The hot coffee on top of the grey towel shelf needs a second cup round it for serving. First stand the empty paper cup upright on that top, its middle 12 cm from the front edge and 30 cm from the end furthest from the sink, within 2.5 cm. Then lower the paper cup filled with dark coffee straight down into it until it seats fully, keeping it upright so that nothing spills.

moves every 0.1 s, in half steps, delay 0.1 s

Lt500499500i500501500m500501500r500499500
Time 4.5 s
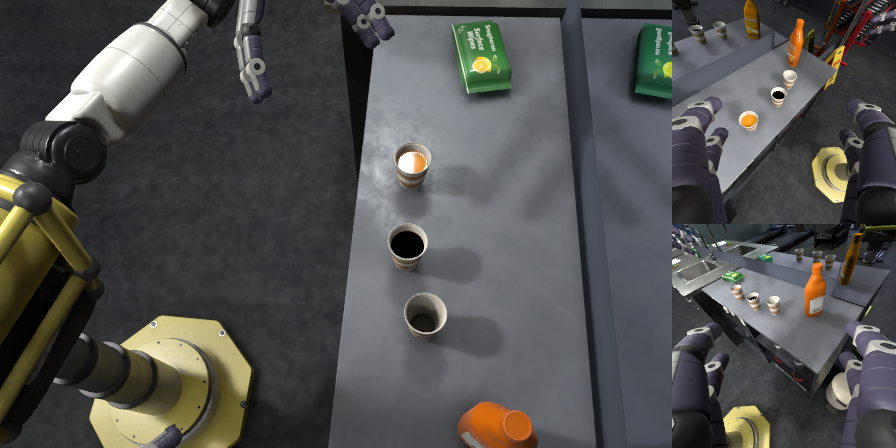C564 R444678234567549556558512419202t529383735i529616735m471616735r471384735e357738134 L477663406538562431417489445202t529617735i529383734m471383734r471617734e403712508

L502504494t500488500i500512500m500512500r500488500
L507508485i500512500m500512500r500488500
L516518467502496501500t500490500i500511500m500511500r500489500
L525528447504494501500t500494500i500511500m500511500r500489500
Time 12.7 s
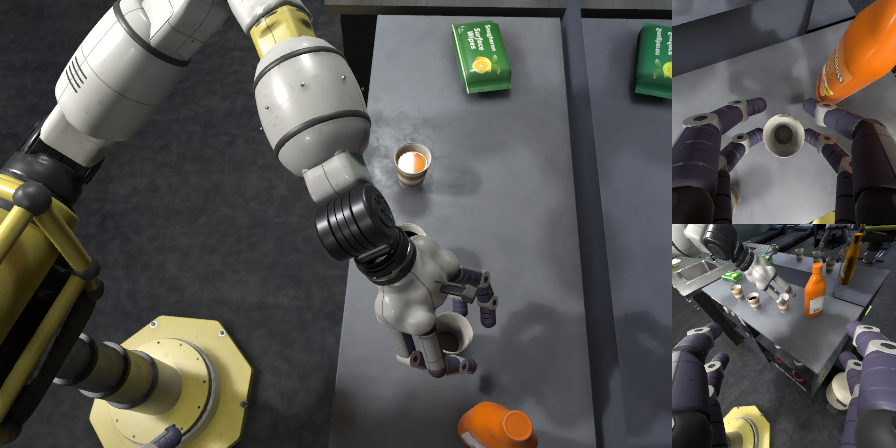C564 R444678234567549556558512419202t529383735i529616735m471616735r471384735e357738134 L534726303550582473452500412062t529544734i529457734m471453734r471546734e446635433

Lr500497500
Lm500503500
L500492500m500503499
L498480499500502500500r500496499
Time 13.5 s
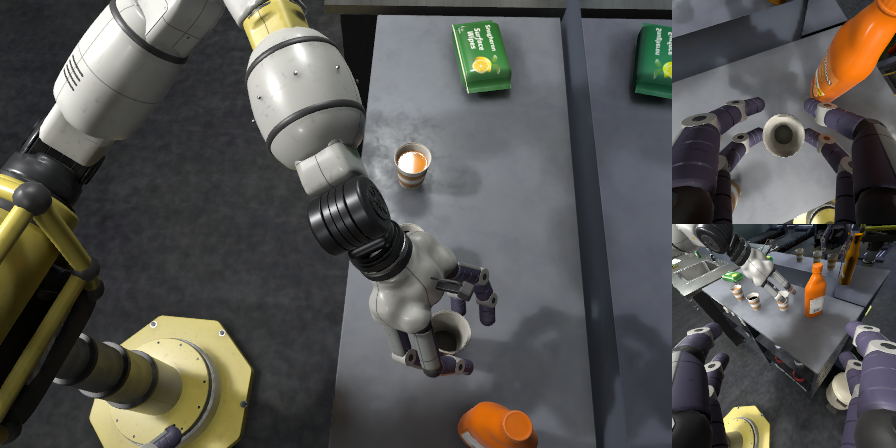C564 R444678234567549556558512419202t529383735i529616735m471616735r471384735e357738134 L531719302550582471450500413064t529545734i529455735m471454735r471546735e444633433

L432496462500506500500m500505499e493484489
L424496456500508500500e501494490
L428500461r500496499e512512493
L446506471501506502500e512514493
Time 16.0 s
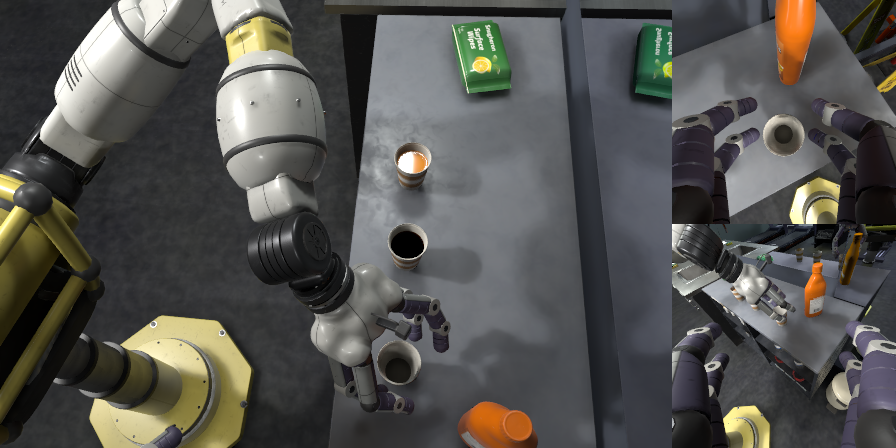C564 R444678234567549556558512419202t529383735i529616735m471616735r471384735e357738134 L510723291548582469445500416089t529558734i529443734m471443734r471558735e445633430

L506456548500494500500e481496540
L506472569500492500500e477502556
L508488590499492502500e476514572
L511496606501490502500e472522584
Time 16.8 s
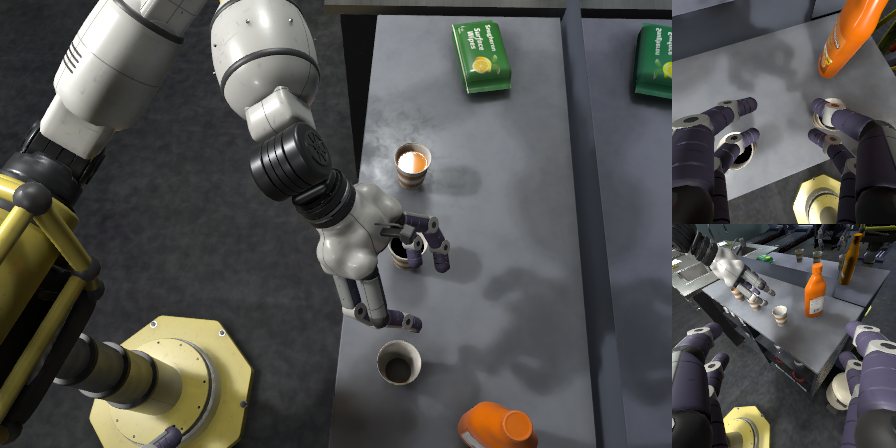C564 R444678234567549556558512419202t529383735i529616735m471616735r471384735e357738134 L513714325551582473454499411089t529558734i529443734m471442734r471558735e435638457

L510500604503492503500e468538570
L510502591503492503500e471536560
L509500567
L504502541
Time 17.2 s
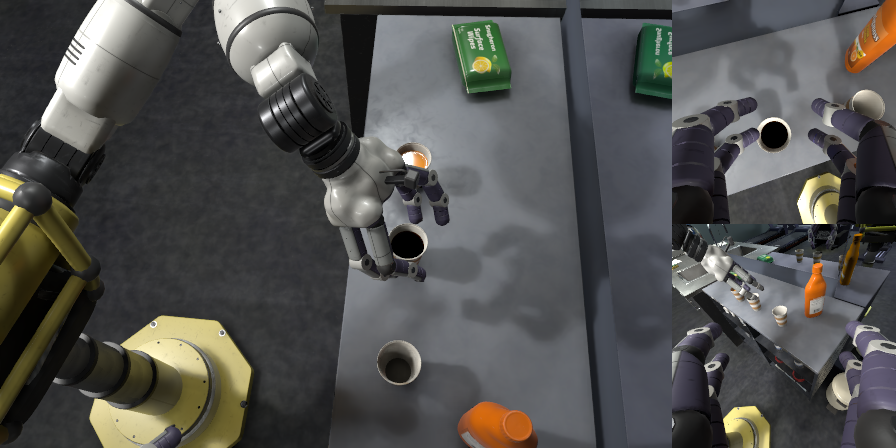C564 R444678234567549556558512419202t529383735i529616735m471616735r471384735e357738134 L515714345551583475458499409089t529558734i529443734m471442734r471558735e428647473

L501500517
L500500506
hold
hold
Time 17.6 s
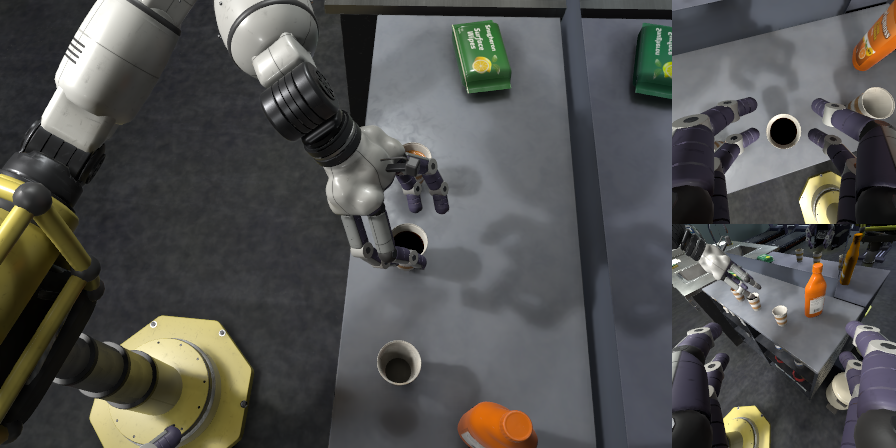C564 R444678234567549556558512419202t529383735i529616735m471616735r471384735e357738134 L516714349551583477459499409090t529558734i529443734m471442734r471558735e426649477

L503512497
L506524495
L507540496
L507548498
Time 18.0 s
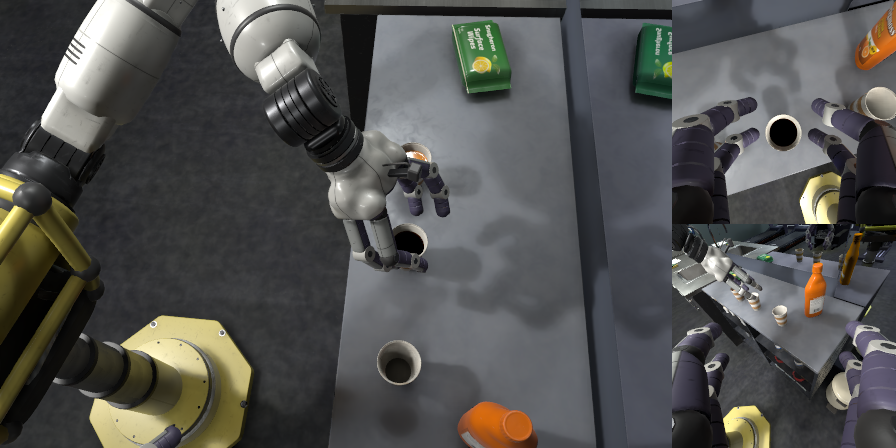C564 R444678234567549556558512419202t529383735i529616735m471616735r471384735e357738134 L517718348551583477459500409090t529558734i529443734m471442734r471558735e427649476

L504544499
L502532501
L500516500
hold
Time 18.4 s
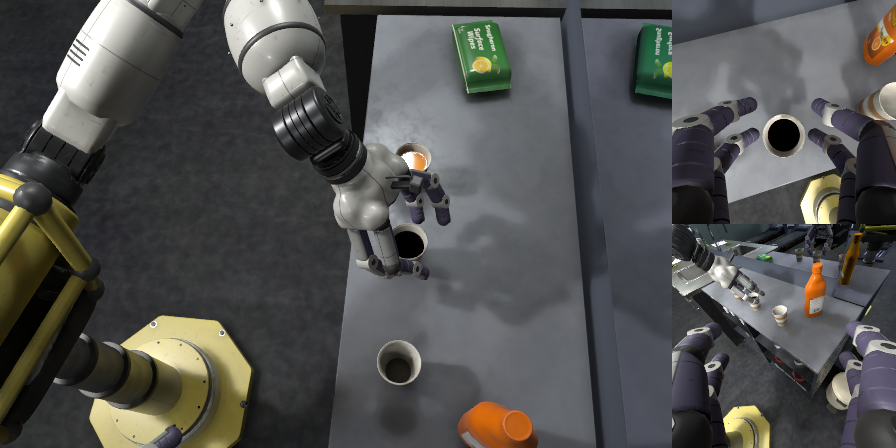C564 R444678234567549556558512419202t529383735i529616735m471616735r471384735e357738134 L518726348551583477459500409090t529558734i529443734m471442734r471558735e428651475

hold
L500500500t500494500i500506500m500505501r500494500
Lt500488500i500512500m500512501r500488500
Lt500488500i500512500m500512500r500488500
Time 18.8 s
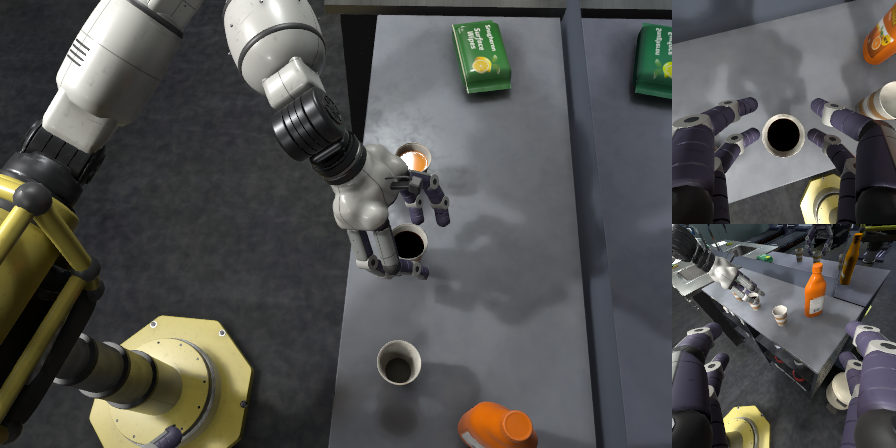C564 R444678234567549556558512419202t529383735i529616735m471616735r471384735e357738134 L517726348551583477459500409083t529554734i529445735m471445735r471555735e428651475

Lt500499500i500502500m500502500r500498500
Lt500496500i500506499m500506499r500493499
Lt500494499i500509498m500510498r500490498
Lt500492499i500511498m500512498r500488498
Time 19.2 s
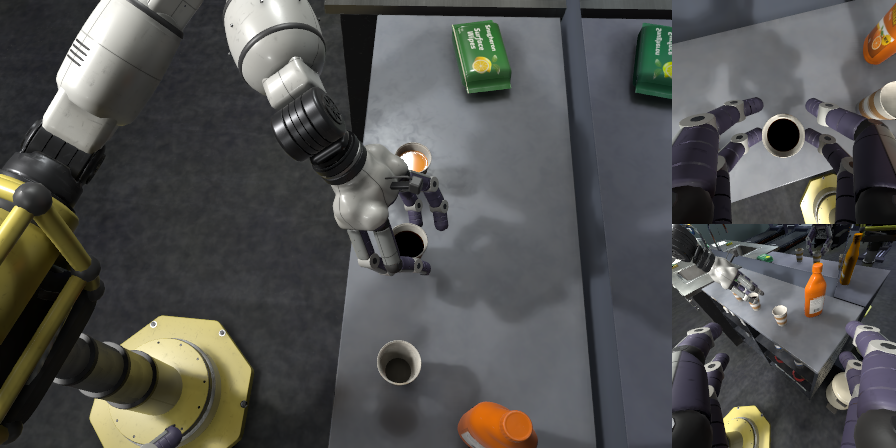C564 R444678234567549556558512419202t529383735i529616735m471616735r471384735e357738134 L517726348551583477459500409065t529546734i529455734m471452735r471547735e428651476

Lt500495499
Lt500498499
Lt500503501i500494502m500504500r500498500
Lm500504500r500497500
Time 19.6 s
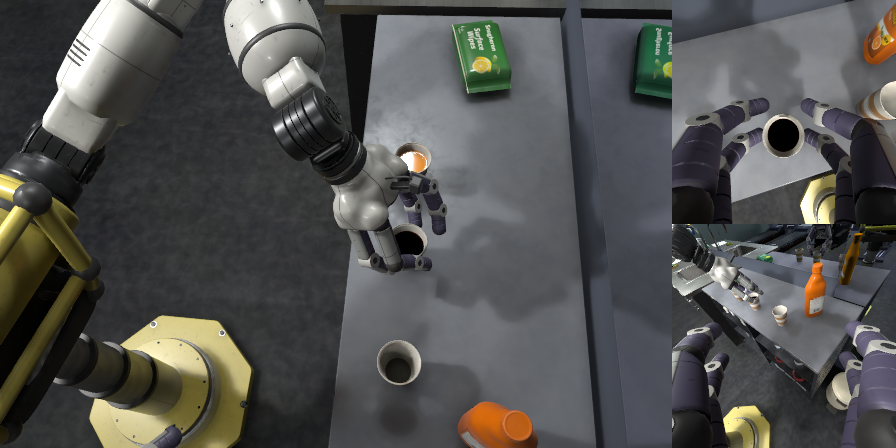C564 R444678234567549556558512419202t529383735i529616735m471616735r471384735e357738134 L517726348551583477459500409051t529540733i529463733m471454735r471545735e428651475

Lm500505500
hold
L500498500m500506499r500495499
L500492500m500506499
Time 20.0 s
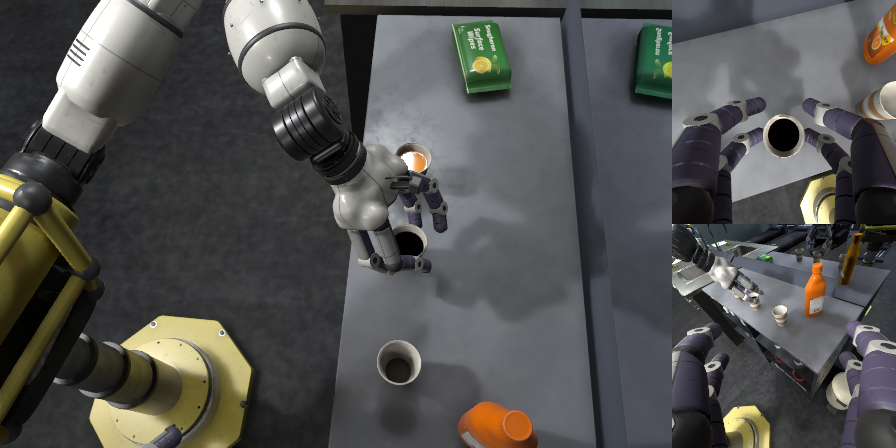C564 R444678234567549556558512419202t529383735i529616735m471616735r471384735e357738134 L517726348551583477459500409060t529543734i529457735m471454735r471546735e428651476

L500480500r500494499e500500500
L501460498m500507499e498494499
L501444496500502500500r500493499
L500430487m500507499
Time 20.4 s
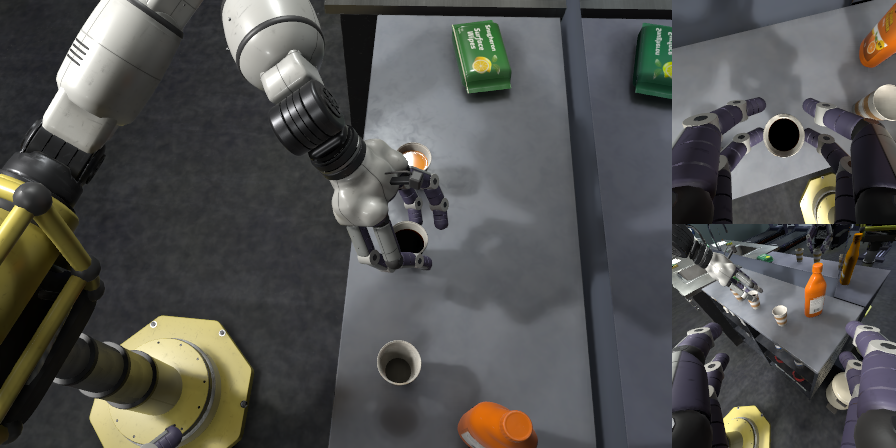C564 R444678234567549556558512419202t529383735i529616735m471616735r471384735e357738134 L517721348551583477459500409060t529543734i529457735m471455735r471546735e428651476

L496424478500504500500m500508498r500492498
L495428463500504500500
L493438448502506501500r500492498e511460457
L493454429502506501500m500508498r500492498e519460445
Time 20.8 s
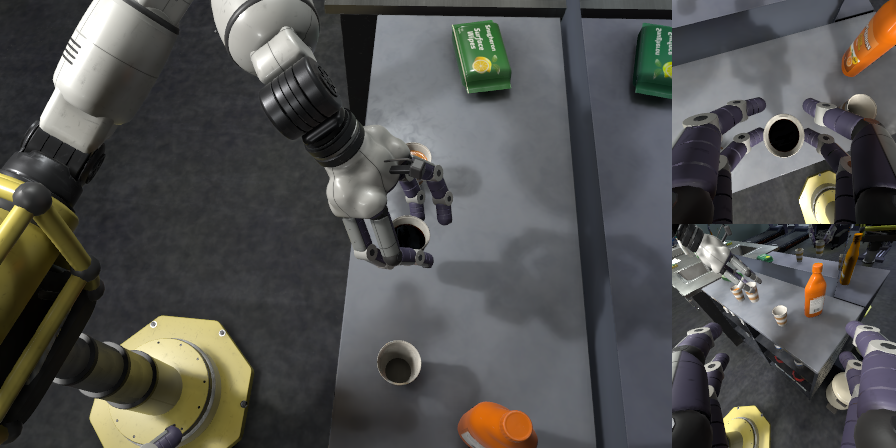C564 R444678234567549556558512419202t529383735i529616735m471616735r471384735e357738134 L517706342550583475456499410060t529543734i529457735m471455735r471545735e427644472

L490468415500506500500r500491498e522458436
L490480405499506498500m500509498e524458430
L487488400499506498500e524462428
L486496397498506499500r500491498e525466424
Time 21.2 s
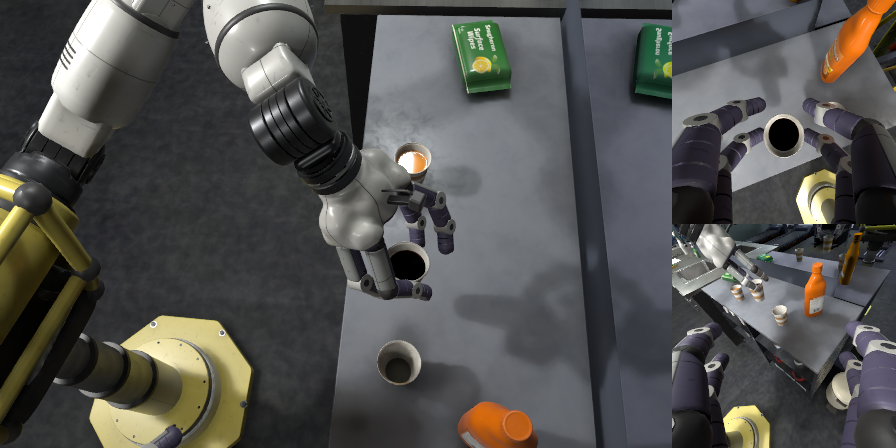C564 R444678234567549556558512419202t529383735i529616735m471616735r471384735e357738134 L515700325549583474452500412060t529543734i529457735m471456735r471545735e431635459

L485498399498506499500r500490498e523468424
L488494402499506498500m500509498e521472425
L486494404499506498500e521476425
L490496417498506499500r500490498
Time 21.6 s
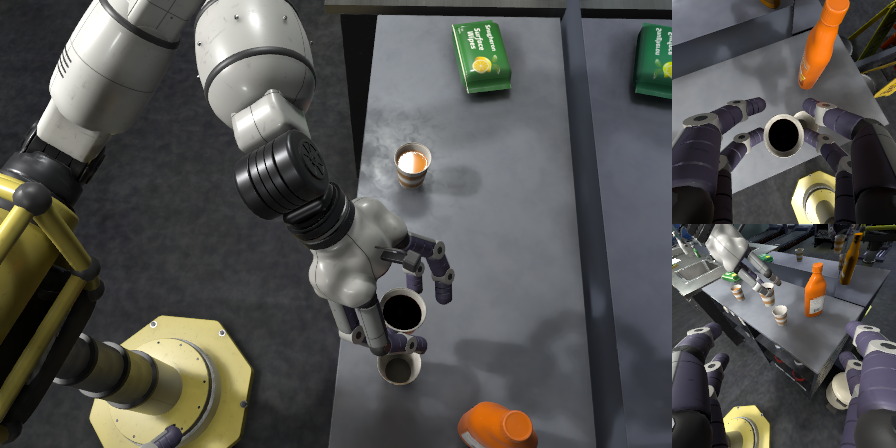C564 R444678234567549556558512419202t529383735i529616735m471616735r471384735e357738134 L511699304548583473450501414060t529543734i529457735m471456735r471544735e436628442

L491498433m500510497
L495496456r500490498
L496496474
L499496489m500510498
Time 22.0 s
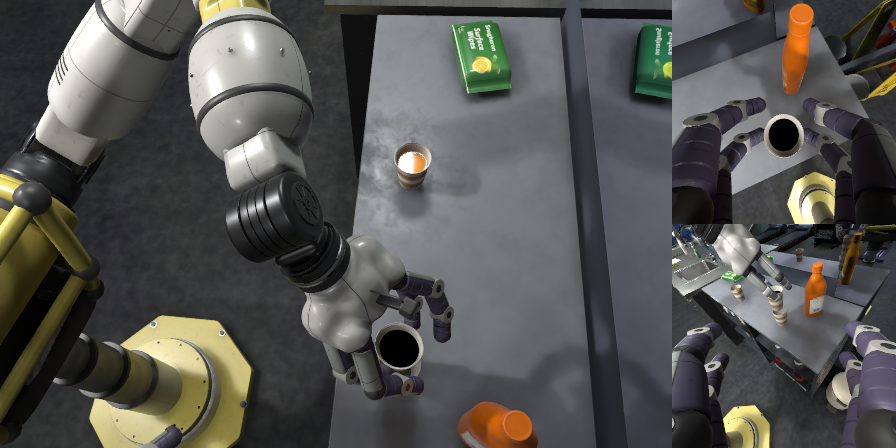C564 R444678234567549556558512419202t529383735i529616735m471616735r471384735e357738134 L510699291547584472448501414060t529543734i529457735m471456734r471544735e439624429

L501498498498502499500r500489498
hold
hold
hold
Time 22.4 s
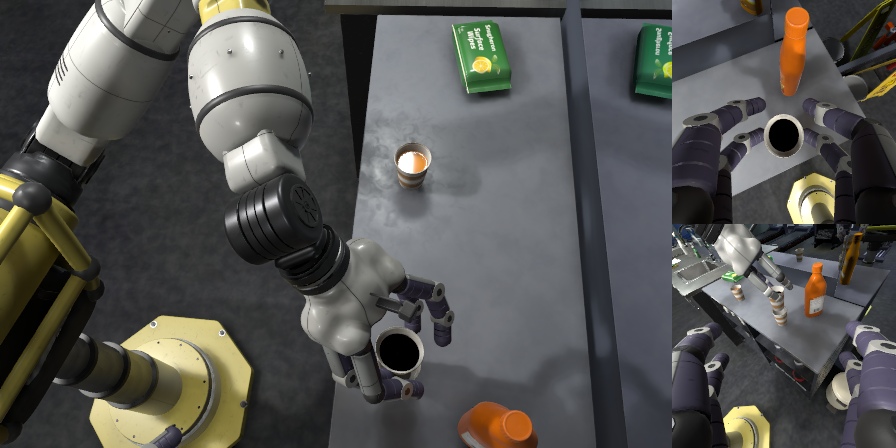C564 R444678234567549556558512419202t529383735i529616735m471616735r471384735e357738134 L510698290547583471447500415060t529543734i529457735m471456734r471544735e439624429

hold
L500506500
L500516500m500511498
L500532500
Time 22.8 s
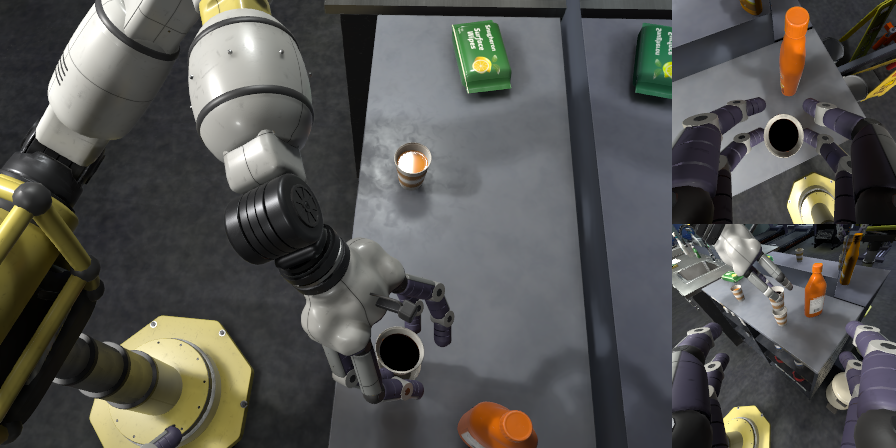C564 R444678234567549556558512419202t529383735i529616735m471616735r471384735e357738134 L510699290547583471447500415060t529543734i529457735m471456734r471543735e439624429

L500544500e511516504
L499554502e515520505
L501558502e514520502
L500550500r500489497
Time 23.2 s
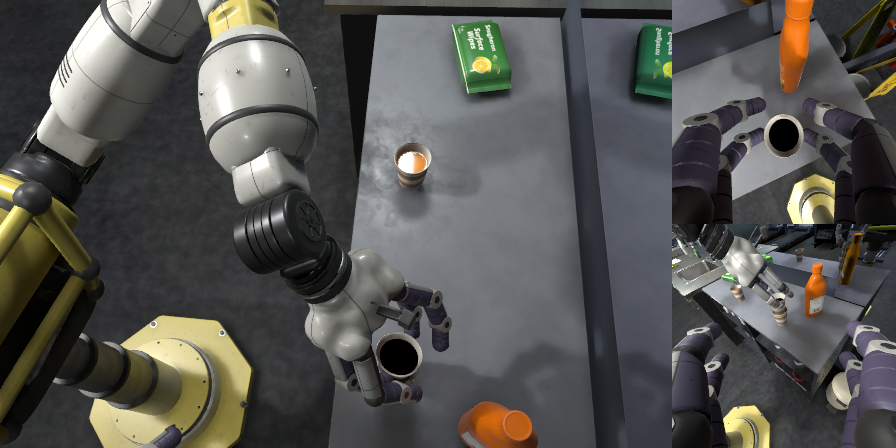C564 R444678234567549556558512419202t529383735i529616735m471616735r471384735e357738134 L510709291548583471448500415060t529543734i529457735m471457734r471543735e441626429

L498540499
L500528500
L499524502m500511498
L499522502
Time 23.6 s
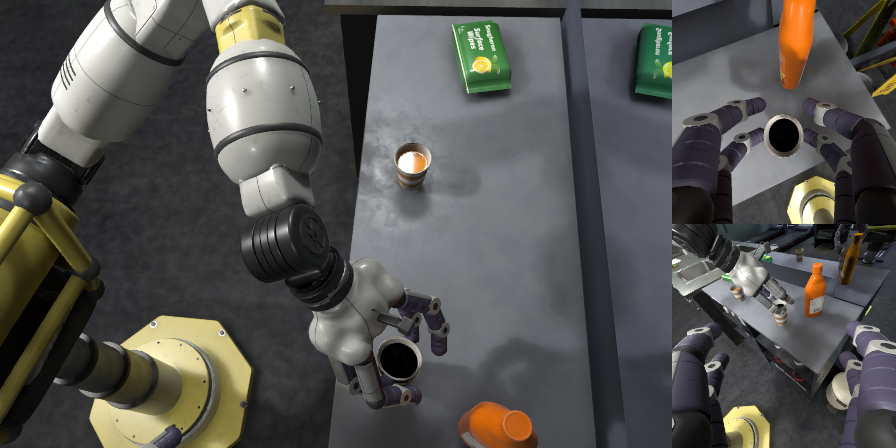C564 R444678234567549556558512419202t529383735i529616735m471616735r471384735e357738134 L510717291548583471448500415060t529543734i529457735m471456735r471543734e442628428

L500520500r500489498
L500516500
L498514499m500512498
L500512500r500490498
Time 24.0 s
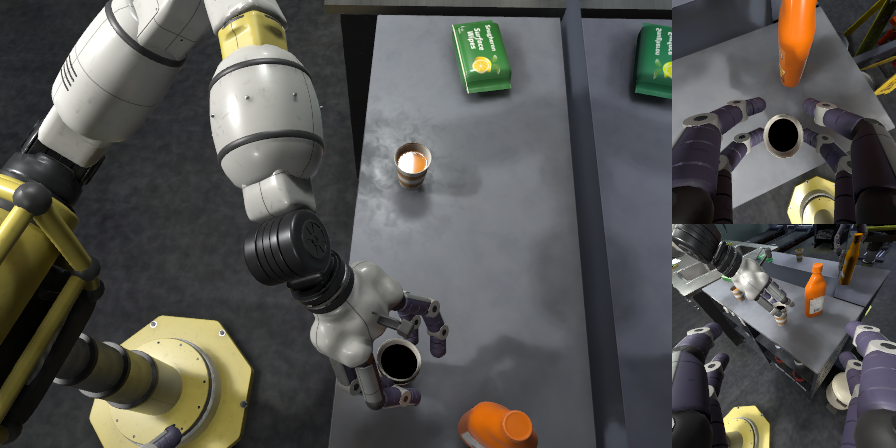C564 R444678234567549556558512419202t529383735i529616735m471616735r471384735e357738134 L510720291548583471447500415060t529543734i529457735m471457735r471542734e443629428

hold
hold
hold
Lt500512500i500488500m500498499r500504499
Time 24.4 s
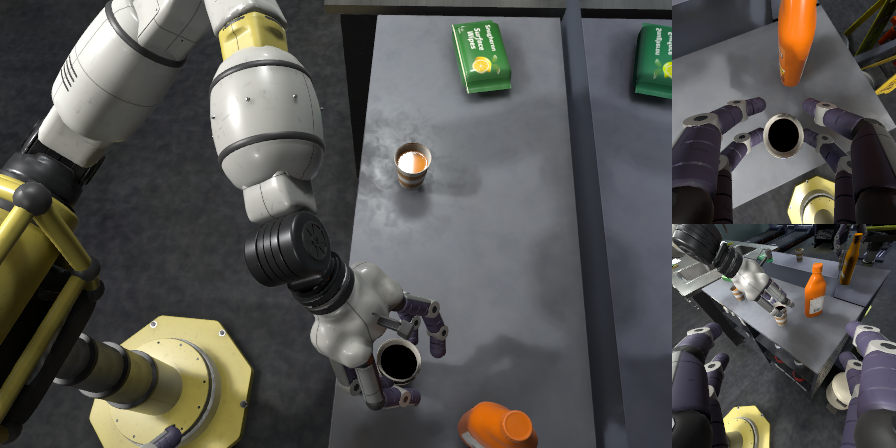C564 R444678234567549556558512419202t529383735i529616735m471616735r471384735e357738134 L510721291547583471447500415060t529543734i529457735m471457735r471542734e443629428

Lt500515500i500485500m500493499r500509499
Lm500490499r500511499
Lm500490500r500511500
Lt500501500m500492500r500507501
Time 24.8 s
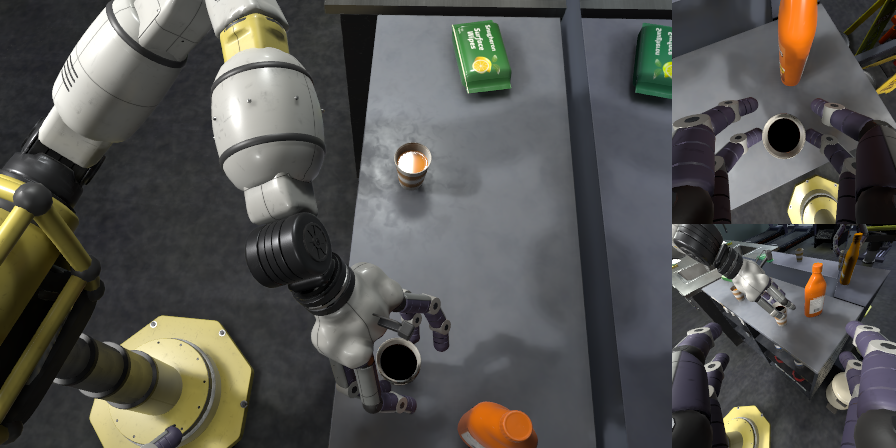C564 R444678234567549556558512419202t529383735i529616735m471616735r471384735e357738134 L510722291547583471447500415088t529557734i529443735m471449734r471552733e443630428

Lm500495501r500504501
L498494501
L495482503e498500508
L488462507e491494514
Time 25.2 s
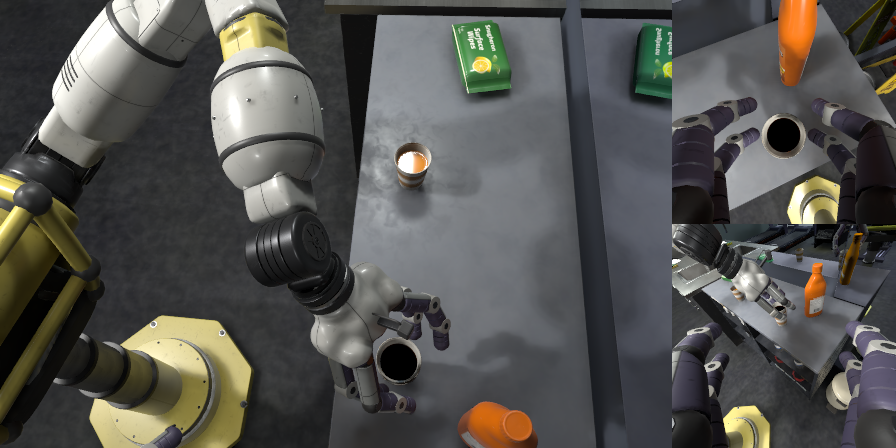C564 R444678234567549556558512419202t529383735i529616735m471616735r471384735e357738134 L510721291547583471447500415089t529558734i529443735m471443734r471557734e443629428

L479442514e481486521
L464430522t500512500i500488500m500488500r500512500e470478530
L449426530i500487500r500513500e463476539
L441428534t500510500i500490500m500490500e462476543
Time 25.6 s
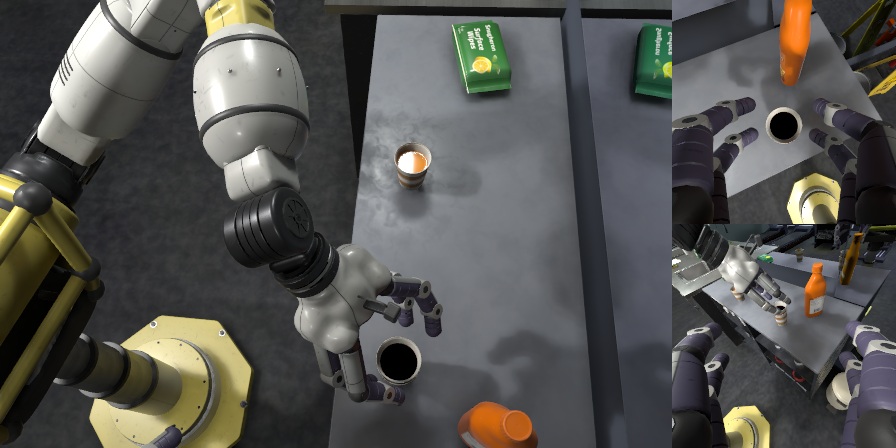C564 R444678234567549556558512419202t529383735i529616735m471616735r471384735e357738134 L504709294548583470447500415102t529564735i529437735m471437735r471563734e440627433

L443434537t500503500
L451446529
L464462520
L480482511
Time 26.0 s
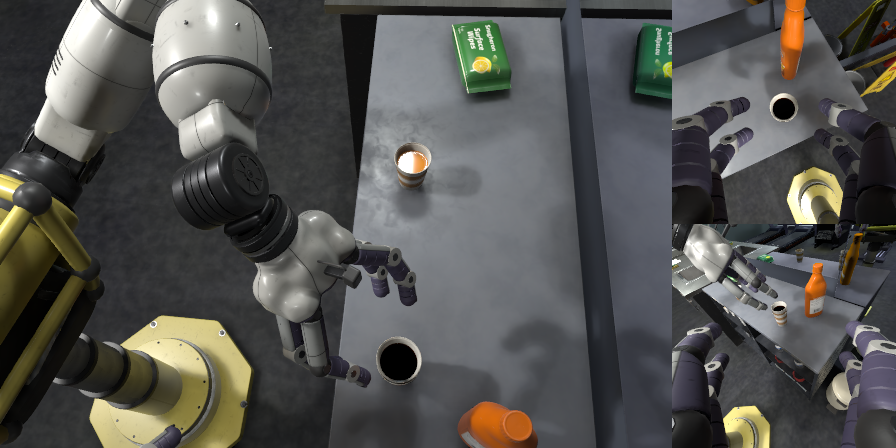C564 R444678234567549556558512419202t529383735i529616735m471616735r471384735e357738134 L493696301548582470447500415114t529570734i529430735m471431735r471570734e432623442

L494494505
hold
hold
hold
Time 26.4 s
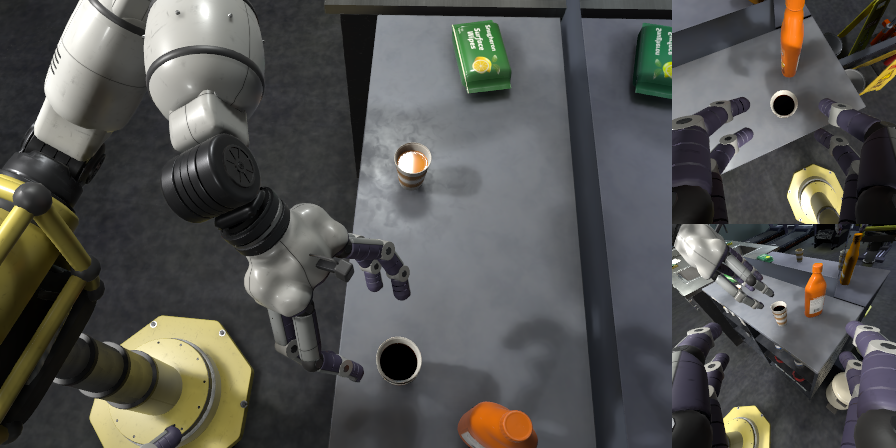C564 R444678234567549556558512419202t529383735i529616735m471616735r471384735e357738134 L492694302548583470447500415114t529570734i529430735m471431735r471570734e430622443

hold
hold
hold
hold
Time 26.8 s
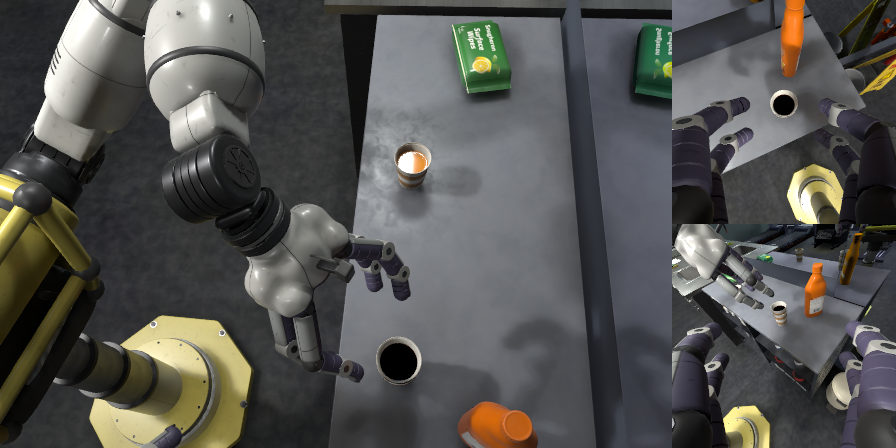C564 R444678234567549556558512419202t529383735i529616735m471616735r471384735e357738134 L492694302547583471447500415114t529570734i529430735m471431735r471570734e430622442

hold
hold
hold
hold
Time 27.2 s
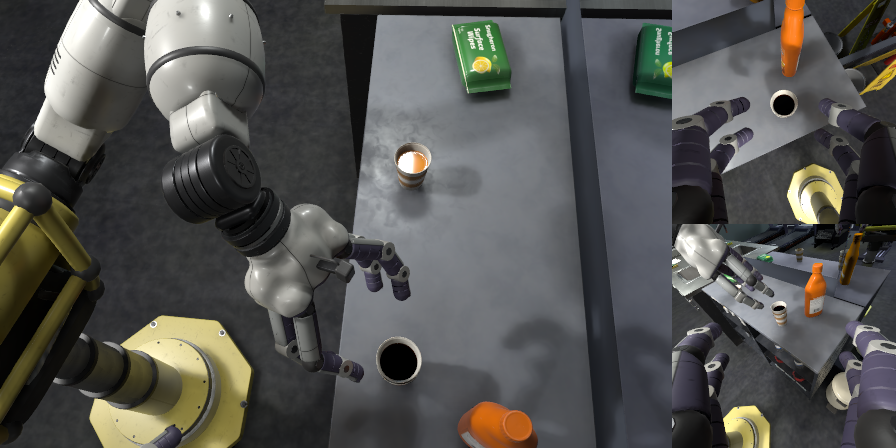C564 R444678234567549556558512419202t529383735i529616735m471616735r471384735e357738134 L492694302547583471447500415114t529570734i529430735m471431735r471570734e430622442

hold
hold
hold
hold
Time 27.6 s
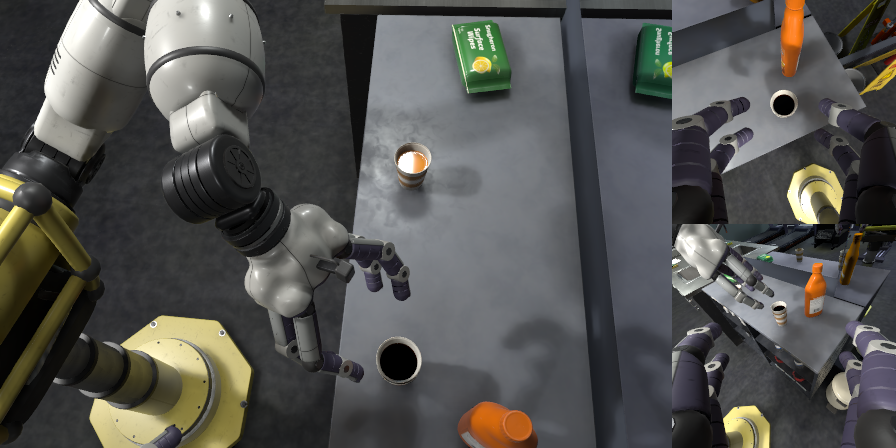C564 R444678234567549556558512419202t529383735i529616735m471616735r471384735e357738134 L492694302547583471447500415114t529570734i529430735m471431735r471570734e430622442

hold
hold
hold
hold
